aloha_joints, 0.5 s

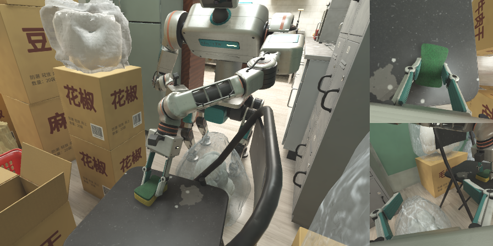R joints 39 26 -31 135 -148 44 -43, 537 5 604, 49 84 -23, 87 -48 8, 144. L joints 124 2 -94 43 -133 67 26, 919 57 483, 41 -5 -91, -10 -99 1, 49. Torso joints 8. Camera 1309 365 961, -79 -41 -45, -47 88 4
[2.166, 0.029, -1.635, 0.752, -2.320, 1.170, 0.446, 0.34, 0.673, 0.445, -0.547, 2.354, -2.575, 0.766, -0.743, 1.00, 0.008]

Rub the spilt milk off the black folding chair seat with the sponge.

[2.239, 0.121, -1.661, 0.971, -2.352, 1.267, 0.525, 0.87, 0.673, 0.445, -0.547, 2.355, -2.575, 0.765, -0.743, 1.00, 0.008]
